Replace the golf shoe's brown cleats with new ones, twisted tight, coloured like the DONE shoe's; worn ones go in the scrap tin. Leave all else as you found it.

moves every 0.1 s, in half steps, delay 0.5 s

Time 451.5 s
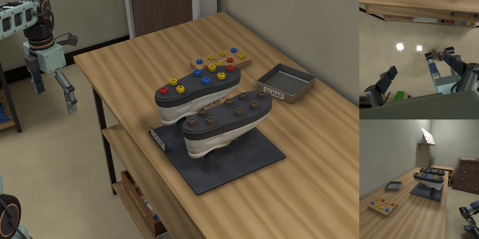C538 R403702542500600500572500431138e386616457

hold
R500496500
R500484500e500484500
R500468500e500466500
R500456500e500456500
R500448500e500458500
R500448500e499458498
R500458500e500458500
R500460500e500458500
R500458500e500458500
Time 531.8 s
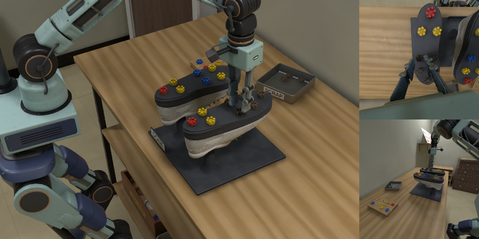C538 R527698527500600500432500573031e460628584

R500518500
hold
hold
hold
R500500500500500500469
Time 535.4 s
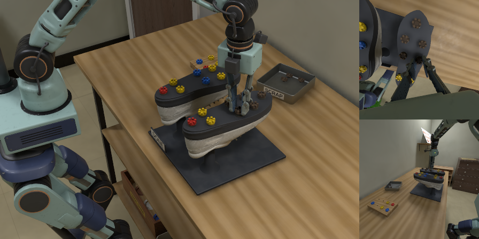C538 R527702527500600500589500454021e450612566

hold
R503484504
R507470512503502499500
R522464537507506499500
R540468565512510499500
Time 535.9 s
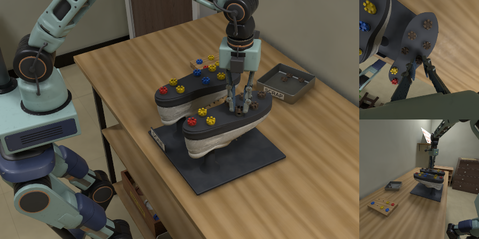C538 R527700527500600500597500474021e449611563

R551476584512510497500e521520517
R554486587513510495500e521522521
R555496590513512495500e523526517
R555504590513512495500
R556514588514512493500
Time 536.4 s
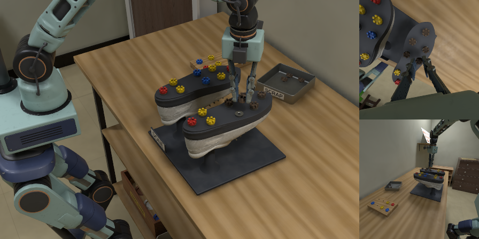C538 R530694532501600503596500471021e449611563

R554522587514512493500
R552530587512512493500
R551536584512510493500
R548544580512510493500
R547550578512512493500
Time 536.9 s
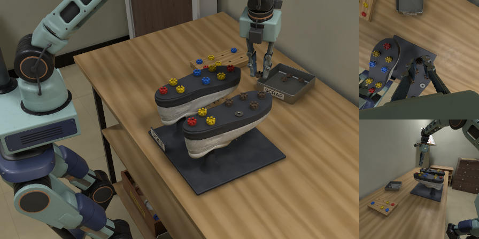C538 R545692556505599514592501461021e456618568

R546554575512512493500
R546556575513512491500
R545558574511512490500
R546556575511512490500
R546556575511510492500
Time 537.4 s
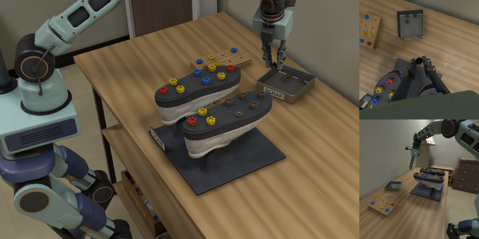C538 R559702579512596525588501452021e462627572

R544560572511510492500
R543562573511512490500e518554528
R543560569511512490500
R536558559509510491500
R528552544508508493500
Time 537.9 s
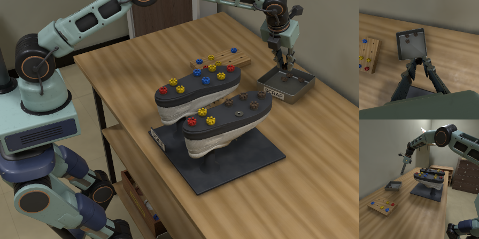C538 R571717600522592533582500443021e468638578

R516540527505506494500
R508530511
R502514501501502498500
hold
hold
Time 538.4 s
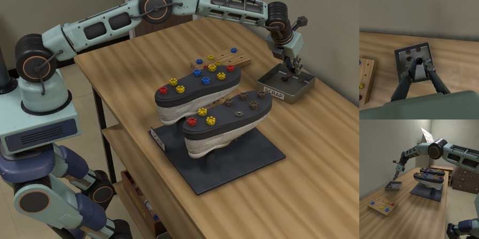C538 R582734618532587538576501435021e473654583

hold
R501512498
R501526498
R502540501
R499546502
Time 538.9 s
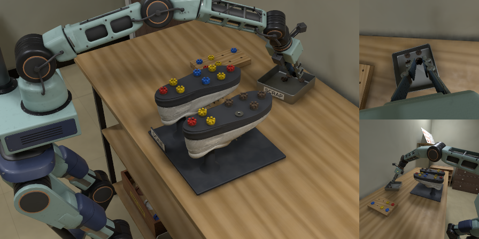C538 R583739620535585539574500433021e474658585

R500538500
R501524498501500498510
R500510500500500500509
R499504502500500500500
R499500502
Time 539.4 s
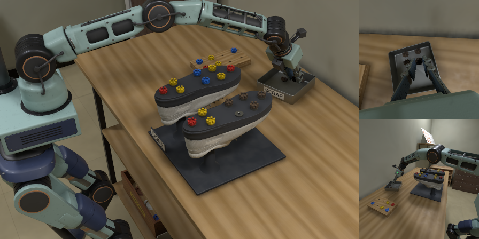C538 R583745620535585539575500433021e474661584

hold
hold
hold
hold
R500482500
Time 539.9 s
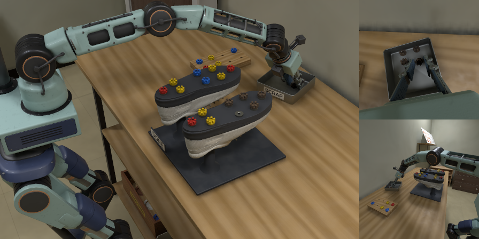C538 R583750620535585540575500433031e475664584

R494464504
R468450516496500505500
R439452531491502509500
R420462544489504510500e450414563
R409476548485504513500e445428569
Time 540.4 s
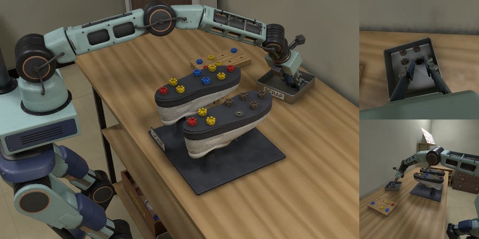C538 R583749620535585540575500433031e475664584

R404490549484502515500e444444566
R404496549486502516500
R404498549486504516500
R403498551484504515500
R403500551484504515500
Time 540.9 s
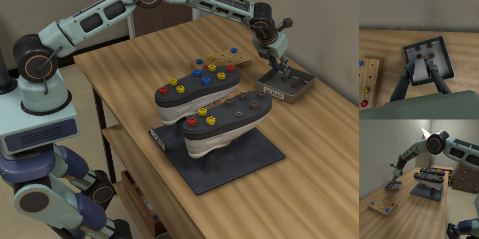C538 R570738628531589534573500432031e468647592

R403500551485502517500
R403500551485502517500
R404500549484504515500e447496550
R404502549486504516500e448502549
R407504551486502516500e454504540
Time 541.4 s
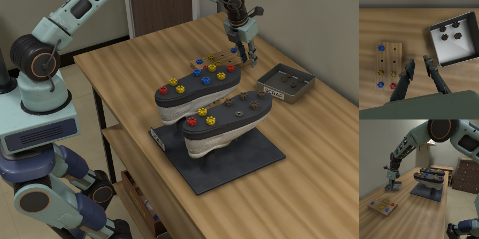C538 R544737641521596521571500430031e452634608

R418508543487502514500e465506532
R431510538490502511500e472510527
R456516523494502508500
R479518512495502506500
R494512504
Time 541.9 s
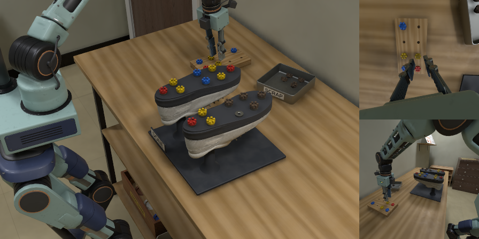C538 R518736655508599508569500428031e438631621

R497504501
hold
hold
hold
hold
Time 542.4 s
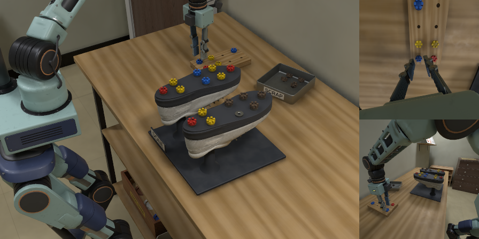C538 R505740662500600500567500426031e432634628

hold
R500508500
R500516500
R500522500
R500522500
R500518500
R500510500
R500504500
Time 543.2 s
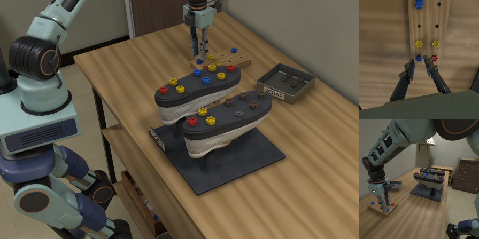C538 R505741662500600500567500426031e432634628

hold
R500500500500500500469
hold
hold
hold
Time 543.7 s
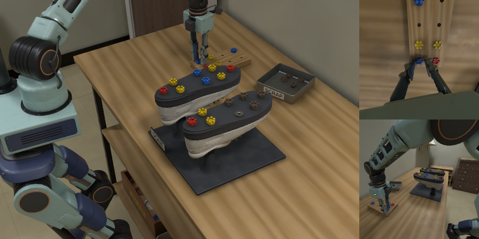C538 R505745662500600500567500426031e433636629

hold
hold
hold
hold
R501484498
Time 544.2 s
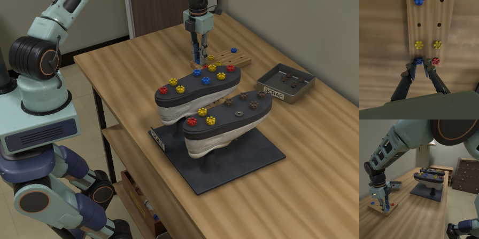C538 R505746662500600500567500426022e433637629

R502464490
R505442467500496500500
R509430444500492500500
R513426426500492500500
R514430418499492502500
R513436416499492502500e495454460
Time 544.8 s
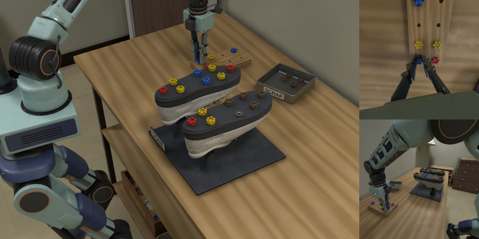C538 R505743662500600500567500426021e433636629

R515438412499492502500
R512440413500492500500
R515440412498492499500
R515440412497492501500
R515440412499492502500
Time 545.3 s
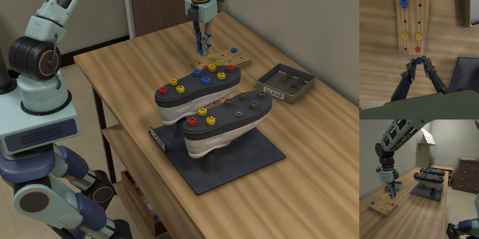C538 R508725644500600501572500431021e431622619

R516442410500492500500e497474459
R516446410500492500500
R517452408498492499500
R518458402498492499500
R517466399499492502500
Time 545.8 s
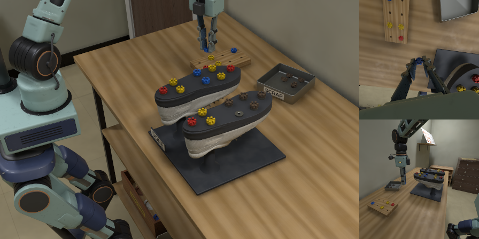C538 R511708620500600500577500437021e429611606

R517472399499492502500
R517480398500492500500
R518486396498492499500e519502469
R519494394498492499500e524506472
R519500394498492499500e528508469
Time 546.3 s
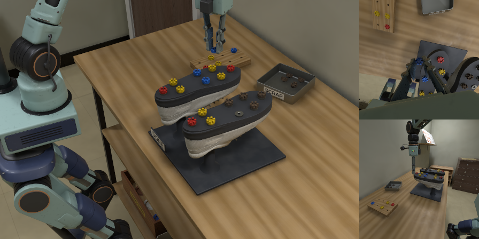C538 R516695595500600501582500443021e430604594

R519500394500492500500e530510465
R517500393500492500500e533514463
R519502394498492499500
R518504396499492497500
R516504406499492497500
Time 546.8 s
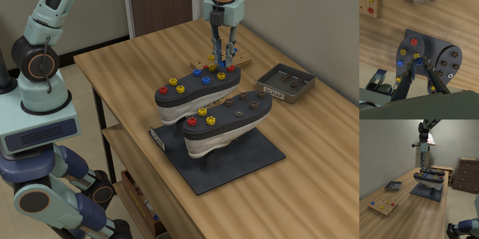C538 R521691566500600500586501449021e435604584

R514504420500494500500
R510506447500496500500
R506508469
R502506487
R502502496498500499500
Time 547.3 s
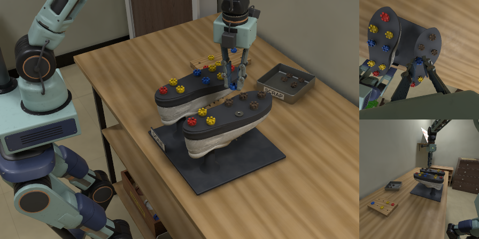C538 R525691537500600500590500456021e444608573

hold
hold
hold
hold
hold
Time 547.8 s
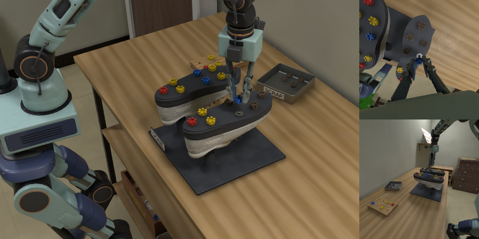C538 R527693527500600501591500459021e449611566

R500512500
R502526501
R502536501
R500536500
R498528499
R500516500
R500510500e506506507
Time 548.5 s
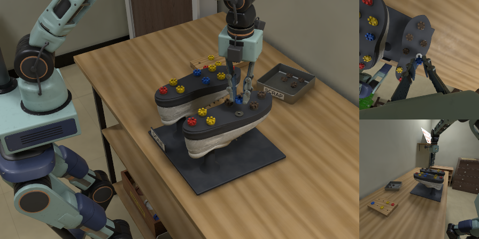C538 R527694527500600500591500459021e449611566

R500508500500504500500
R500504500500526500500
R501504498500554500500
R500504500500582500500
R500504500500600500500
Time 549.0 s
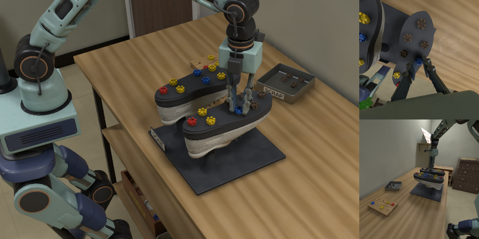C538 R527701527500600500591500459021e451613567

R500504500499608502500e512518526
R500504500499610502500
R500504500502610501500
R500504500502610501500e515520525
R500504500502610501500
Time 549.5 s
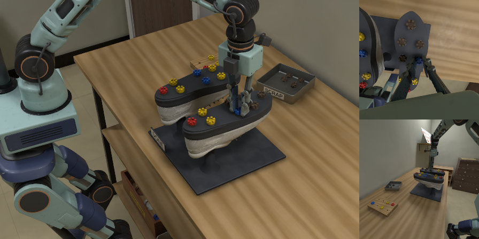C538 R527702527500600500570500429021e452614569

R500504500501612503500
R500504500501610503500
R500504500500610500500e516524523
R500504500500610500500
R502504501499610502500
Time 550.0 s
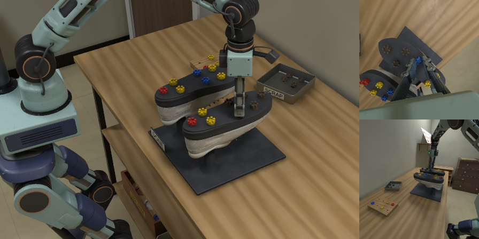C538 R527702527501600500478500403021e455619576

R502504501500610500500e515528520
R502504501500606500500
R502504501501586503500
R502502501502564501500
R502498501500536500500
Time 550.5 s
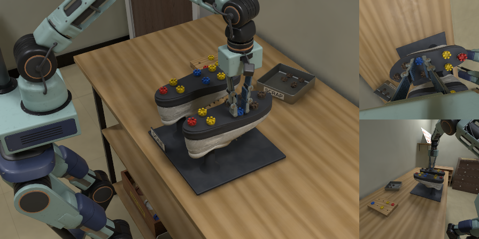C538 R527703527500600500405500468021e458624581

R502494501500516500500
hold
hold
R502494501500502500510
R502494501500502500509
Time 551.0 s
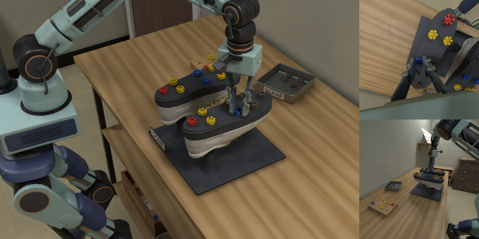C538 R527703527500600500413500549022e461629585

hold
hold
hold
hold
hold
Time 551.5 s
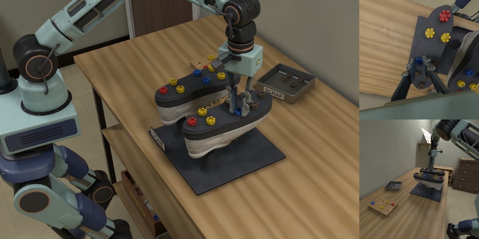C538 R527703527500600500416500554023e461630585

R499488502
R495476506500504500500
R487478523500516500500e486492524
R479488541500526500500e480492542
R478498547500526500500e478494547
R479500539500522500500
R485502526500516500500
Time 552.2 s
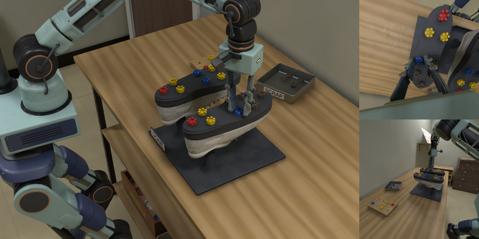C538 R527701527500600500416500555031e461629585

R491502518500510500500
hold
R499500502
hold
hold
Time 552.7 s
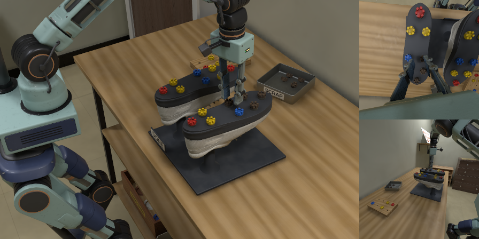C538 R522698536501600500428501570031e456627594

hold
R500510500501502503500
R498522499
R498522499500502500500
R500516500
R500508500
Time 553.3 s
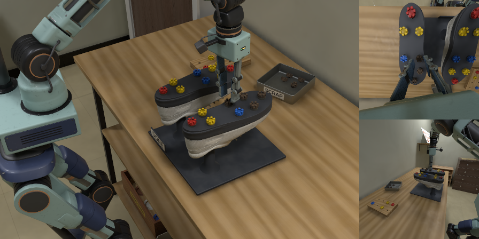C538 R521698538501600500432501573031e454626596

hold
hold
R500500500500500500469
hold
hold
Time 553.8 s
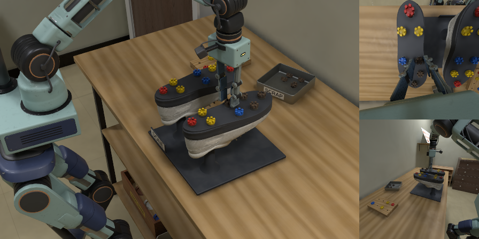C538 R521702538500600500433500574031e455628597

hold
hold
hold
hold
hold
R500500500500474500500
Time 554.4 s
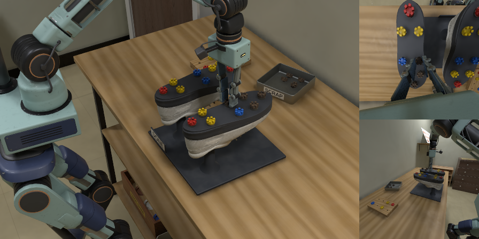C538 R521703538500600500433500574022e455628597

R500500500500442500500
R500498500501416498500e490480489
R500498500501400498500
R500498500500392500500
R500498500500390500500
R499498502501390498500e484472477
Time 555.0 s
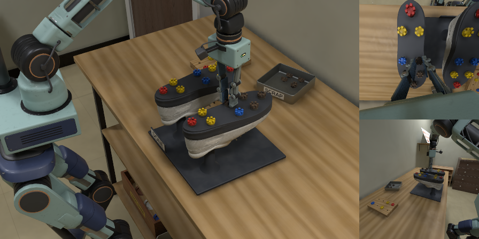C538 R521703538500600500428500569021e455627596

R499498502501392498500
R499498502500392500500
R499498502502392501500e489478473
R498498499502392501500
R497498501501390498500
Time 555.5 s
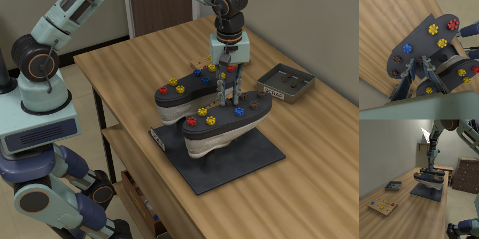C538 R521702538500600499401500484021e452620591

R497496501501392498500e486480473
R498496499502392501500
R498496499500392500500
R498496499501392498500
R498496499500390500500e492486474
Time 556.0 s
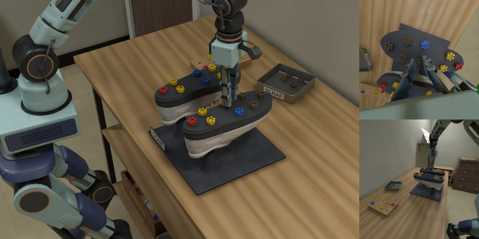C538 R521702538500600500461500408021e448614584

R498496499502394501500
R498496499502416501500
R498498499500438500500
R502494501498466499500
R502492501
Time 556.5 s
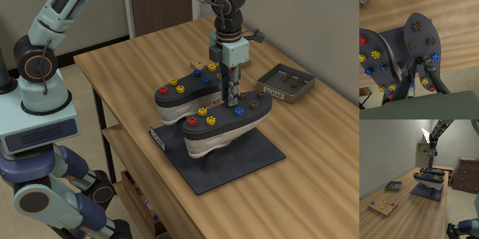C538 R521702538501600500558499418021e444609577

R500494500
hold
hold
hold
R502484505
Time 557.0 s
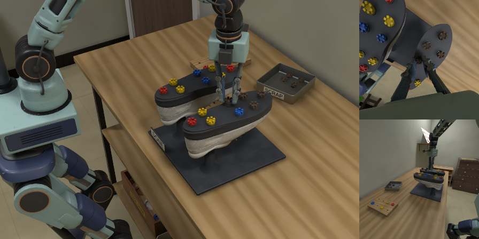C538 R521701538500600500597500474021e443607572

R507470514503502499500
R523464540505506498500
R541468568507510499500
R552478587507512499500e523524526
R554488592508512497500e526528530
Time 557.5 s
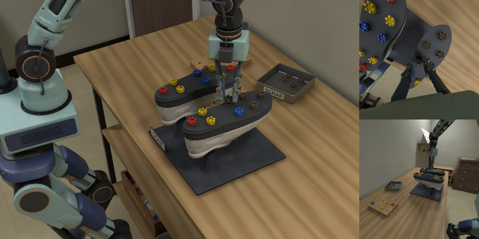C538 R521700538500600500597500475021e443606572

R554494592508514497500
R552500591508514497500
R554512592509512495500
R554522592509512495500
R551532588509512495500
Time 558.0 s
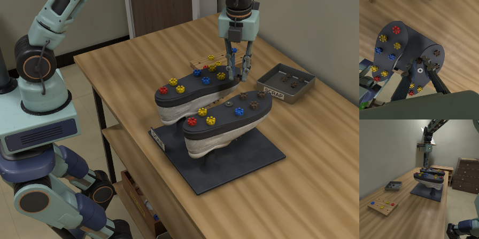C538 R530692554502600505594500467021e445609575

R549540583509512495500
R547550582510512494500
R545558579508512493500
R543562573507512494500
R542566571507512494500
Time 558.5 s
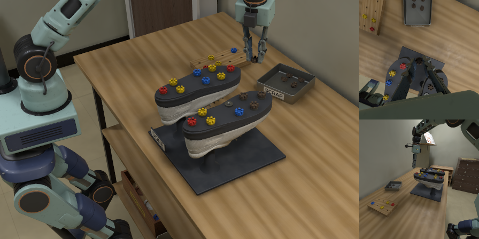C538 R545695579505599511590500456021e453618581

R541570568507512494500
R540570570508512493500
R539572567508512493500
R538572564507512494500
R533568556507512494500
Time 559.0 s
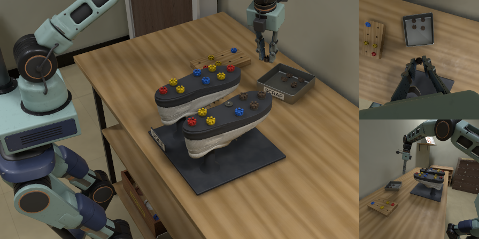C538 R557710601510598517584500446021e461631587

R526562543505510494500
R515546525504506495500e504534515
R506530510504504497500
R504514502
R500504500
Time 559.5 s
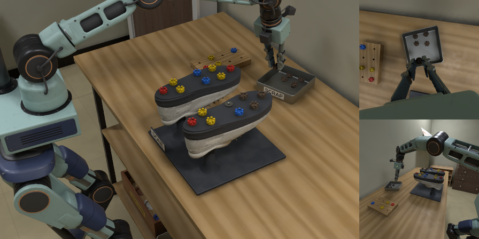C538 R567729619517596521578500437021e468648592

hold
hold
R500512500
R500524500
R501540498
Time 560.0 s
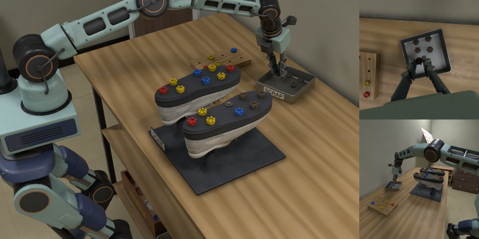C538 R570738624521595524575500433021e470656595

R501544498
R500538500
R500524500500500500510
R500510500500500500509
hold
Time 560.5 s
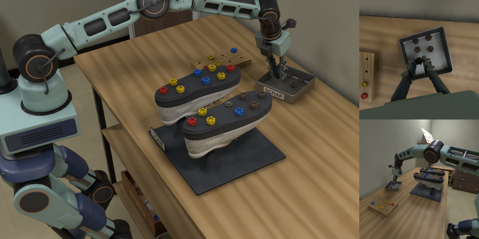C538 R570742624521595523575500433021e470658595

hold
hold
hold
R500484500
R497464505
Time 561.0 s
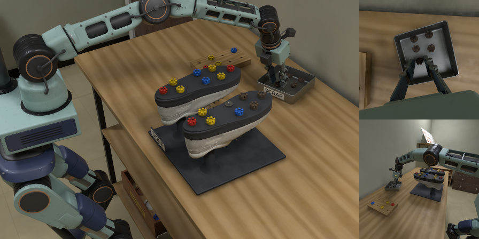C538 R570749624521595524575500434031e471662595

R484446528497502501500
R469444552
R455458576496504503500
R448480586496504505500
R445494593496504505500
